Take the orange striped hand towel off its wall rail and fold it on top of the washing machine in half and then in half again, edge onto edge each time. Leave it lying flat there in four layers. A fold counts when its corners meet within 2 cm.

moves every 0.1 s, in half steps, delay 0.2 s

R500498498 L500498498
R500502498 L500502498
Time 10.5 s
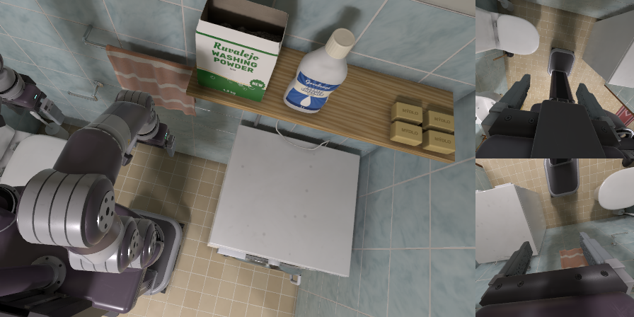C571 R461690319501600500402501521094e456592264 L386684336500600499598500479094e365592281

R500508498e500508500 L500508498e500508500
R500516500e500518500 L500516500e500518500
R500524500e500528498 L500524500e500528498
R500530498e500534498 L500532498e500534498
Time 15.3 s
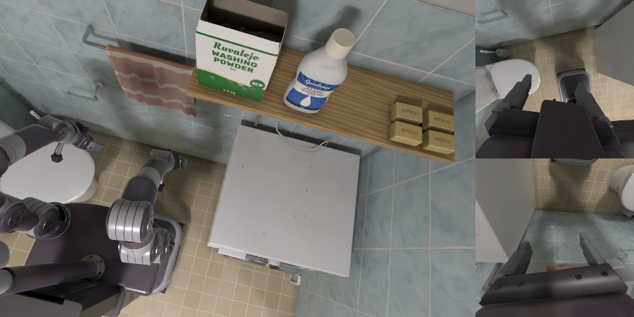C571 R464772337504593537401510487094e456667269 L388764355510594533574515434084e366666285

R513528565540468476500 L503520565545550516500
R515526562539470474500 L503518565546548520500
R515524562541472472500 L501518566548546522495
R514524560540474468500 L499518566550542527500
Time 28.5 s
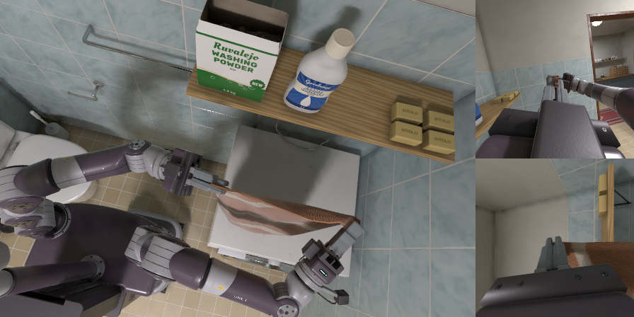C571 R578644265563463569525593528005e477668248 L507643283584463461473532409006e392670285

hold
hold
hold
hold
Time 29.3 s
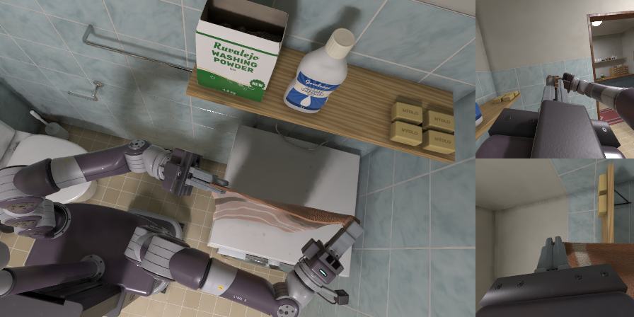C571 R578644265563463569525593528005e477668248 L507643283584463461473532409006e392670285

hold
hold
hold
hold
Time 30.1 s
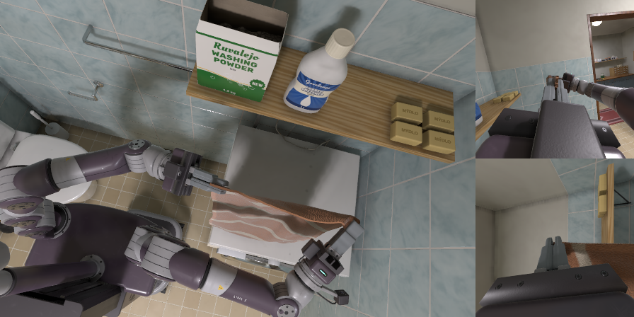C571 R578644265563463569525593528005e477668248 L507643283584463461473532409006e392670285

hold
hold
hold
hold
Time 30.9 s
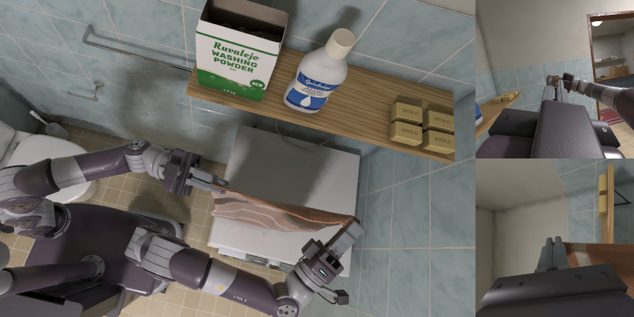C571 R578644265563463569525593528005e477668248 L507643283584463461473532409006e392670285

hold
hold
hold
hold
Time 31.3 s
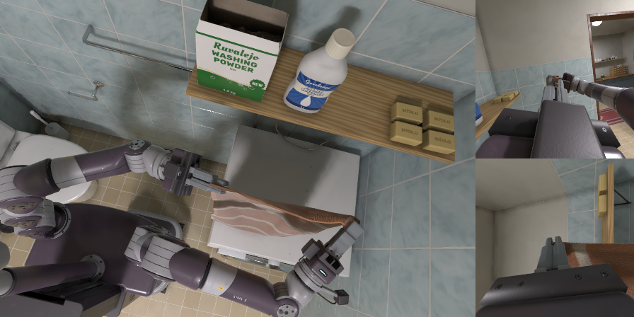C571 R578644265563463569525593528005e477668248 L507643283584463461473532409006e392670285

hold
hold
hold
hold
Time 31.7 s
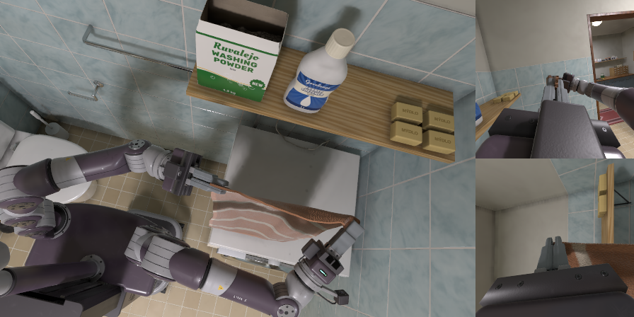C571 R578644265563463569525593528005e477668248 L507643283584463461473532409006e392670285

hold
hold
hold
hold
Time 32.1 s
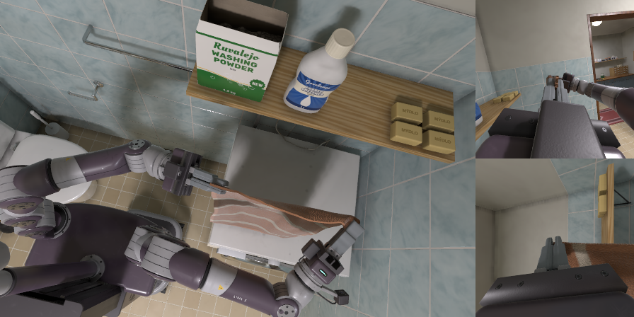C571 R578644265563463569525593528005e477668248 L507643283584463461473532409006e392670285

hold
hold
hold
hold
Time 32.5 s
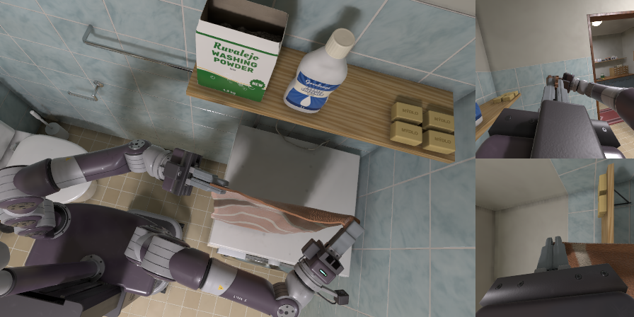C571 R578644265563463569525593528005e477668248 L507643283584463461473532409006e392670285

hold
hold
hold
hold
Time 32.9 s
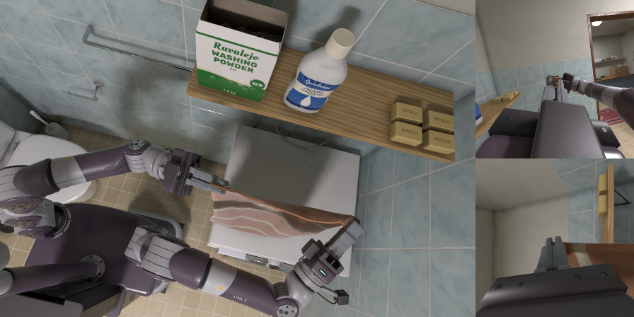C571 R578644265563463569525593528005e477668248 L507643283584463461473532409006e392670285

hold
hold
hold
hold
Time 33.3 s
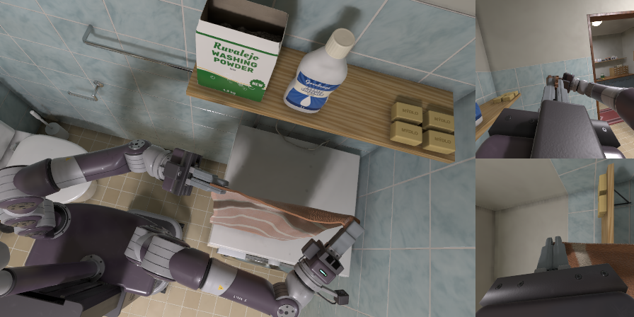C571 R578644265563463569525593528005e477668248 L507643283584463461473532409006e392670285

hold
hold
hold
hold
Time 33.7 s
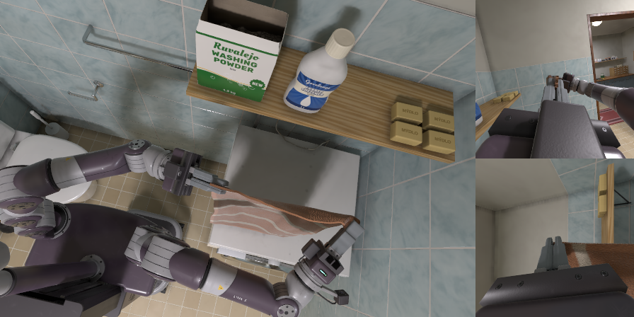C571 R578644265563463569525593528005e477668248 L507643283584463461473532409006e392670285

hold
hold
hold
hold
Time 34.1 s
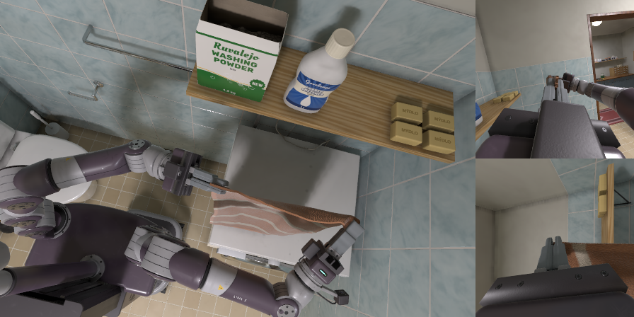C571 R578644265563463569525593528005e477668248 L507643283584463461473532409006e392670285

hold
hold
hold
hold
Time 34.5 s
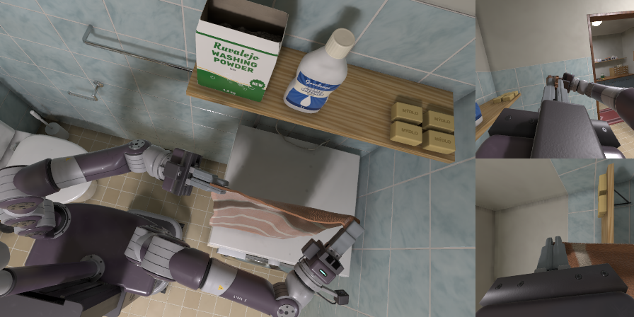C571 R578644265563463569525593528005e477668248 L507643283584463461473532409006e392670285

hold
hold
hold
hold
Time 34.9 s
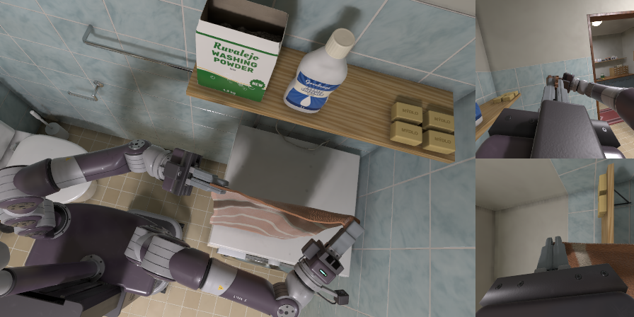C571 R578644265563463569525593528005e477668248 L507643283584463461473532409006e392670285

hold
hold
hold
hold
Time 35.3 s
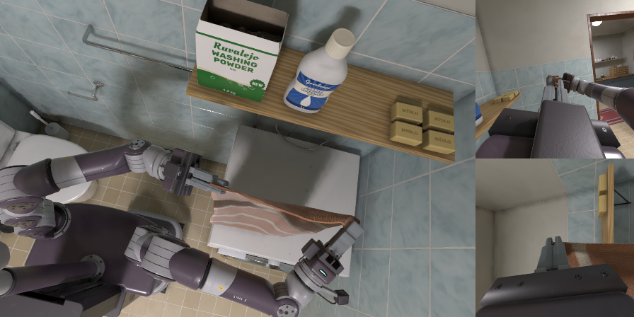C571 R578644265563463569525593528005e477668248 L507643283584463461473532409006e392670285

hold
hold
hold
hold
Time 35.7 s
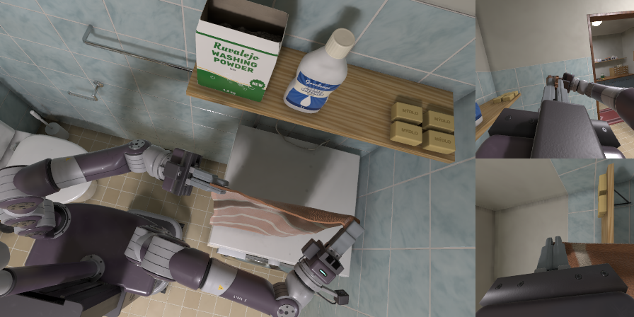C571 R578644265563463569525593528005e477668248 L507643283584463461473532409006e392670285

hold
hold
hold
R497500507 L497502507
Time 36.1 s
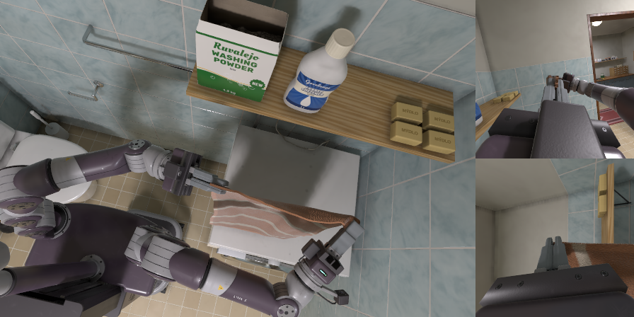C571 R578644265563463569525593528005e477668248 L507643283584463461473532409006e392670285

R499506513 L499506513
R502514524 L502512524499496502500
R504520534498502500500 L506518536500494502500
R504526542 L508524543500492502500
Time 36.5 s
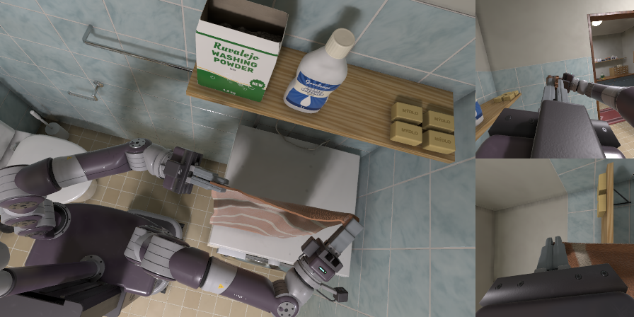C571 R578645267563463568525593528005e477668249 L508645285585463462474532409006e393670286

R505530548497500503500 L509526549500492502500
R506532550 L508528552500492502500
R506534552497500503500 L511530555500490502500
R509534555 L512532559501488504500
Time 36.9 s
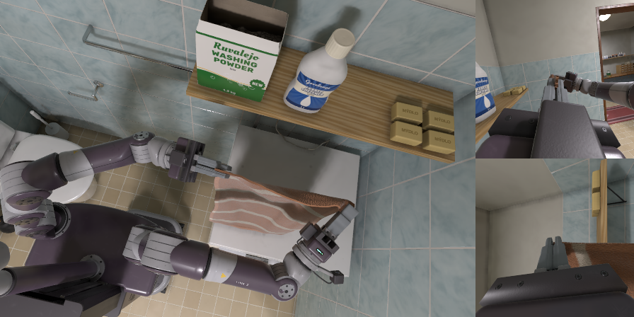C571 R580652277564465569524594526005e476668251 L510651295588465467478532408006e395672289

R510536559497500503500 L512534561501488504500
R511538563 L513536565501488504500
R512540567497500503500 L512540569501488504500
R512550569495500505500 L514550571501486504500
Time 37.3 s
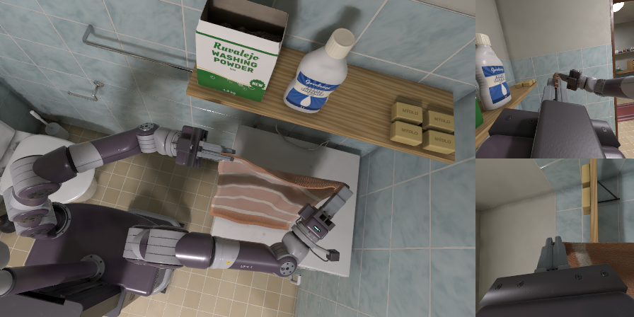C571 R583660290564467569523594524005e478669254 L513659309591468474485533407006e398674294

R512558569495500505500 L515556573501484504500
R512566567495500505500 L515566573504482507500
R512574567493498506500 L515574573504482509500
R512578569493498506500 L513578575504480507500
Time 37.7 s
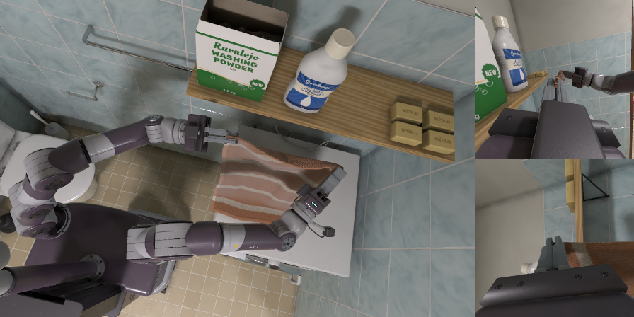C571 R586673305565472570519596521005e482671258 L517671324595472483494534406006e403679299

R512580569493500506500 L513580575504480507500
R512582569492500508500 L513582575504480509500
R510582570492500508500 L515582573504480509500
R512582569493500506500 L513580573502480510500
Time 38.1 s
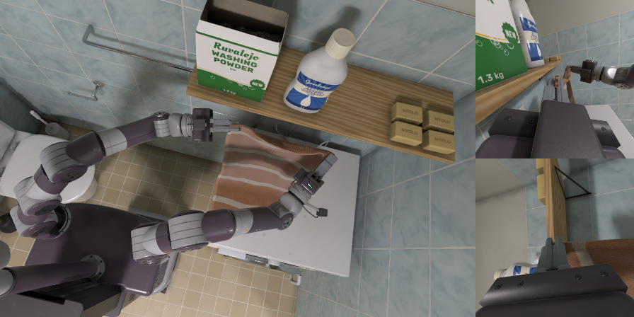C571 R590693323566480572513598515005e490676264 L521692343598480498506537407006e408685306

R512580567493500506500 L513580573502480510500
R511582565494500508500 L513582573502480510500
R510582561492500508500 L512582567504482509500
R506582544490498509500 L507580548507486511500
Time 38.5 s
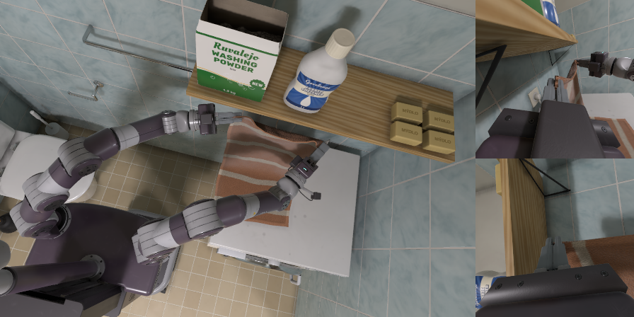C571 R593709336567486573509599511005e498683272 L524708357599486509514540409006e413695313

R501582520490498509500 L501582522509490514500
R493582489488496511500 L495582489514496517500
R489582462485492514500 L490582459521502520500
R482584442481490515500 L486582440525508521500
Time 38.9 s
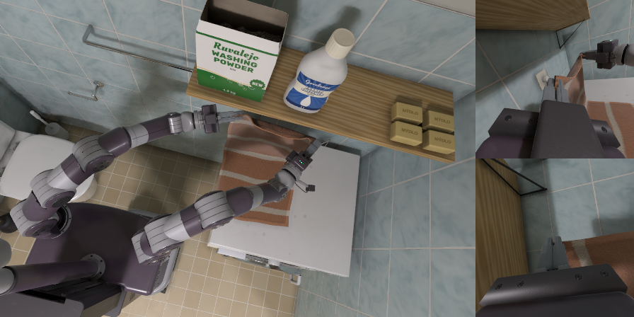C571 R594730341566499575501600501005e503690276 L525728362599497515515550415006e416701316

R482582432481490515500 L483582428525512521500
R481580428479488517500 L482584424525518521500
R481580426477486518500 L484582422527524518500
R480580425475484516500 L483582418529528518500
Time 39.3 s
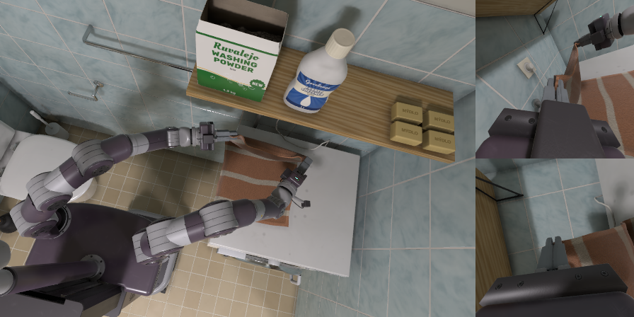C571 R590748326558517579490598486005e507691269 L522747347599510505497566425006e417701312

R480578423475484516500 L482580416531530517500
R481574420475484516500 L480580416532532515500
R481572420475484514500 L480580416532534513500
R481574420473482515500 L480582416531536511500
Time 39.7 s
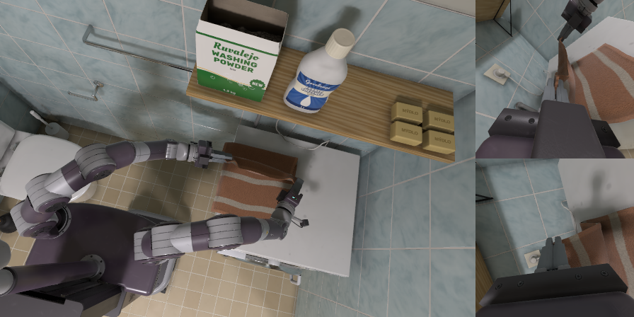C571 R586766310546538580481592467004e511694261 L518765329597523487474580446006e419703311

R482572422472482513500 L481580418529536510500
R483566428476486512500 L481572428527532510500
R486554440479488509500 L484558440524526507500
R488536458485492506500 L488542456517520504500
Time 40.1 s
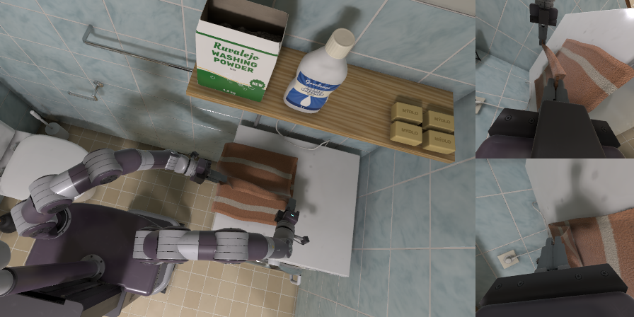C571 R583780295533554577478584450004e516698253 L515779315590532472459586469006e422709309

R492520473490494502500 L490524474509514504500
R495510487494498501500 L493510487
L497502497502502500500
hold
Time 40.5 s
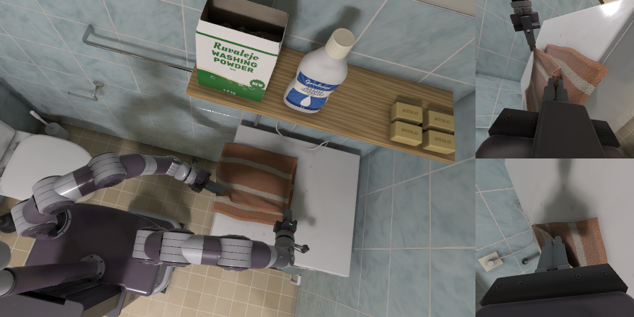C571 R582786289528561574478579443004e518700250 L514786308586537466455587481006e424711308

hold
L498498499
hold
hold
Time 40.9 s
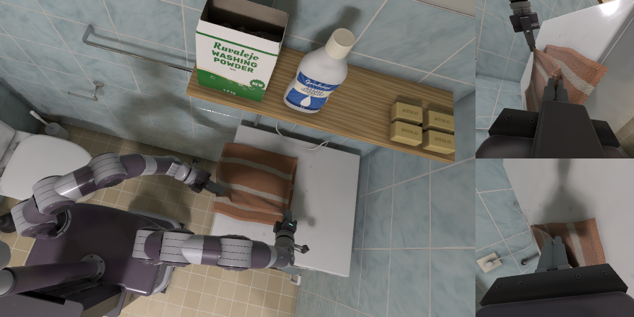C571 R582786289528561574478579443004e518700250 L514786308586537466455587481006e424711308

R498496499 L497496497
hold
R498496499 L500498498
hold
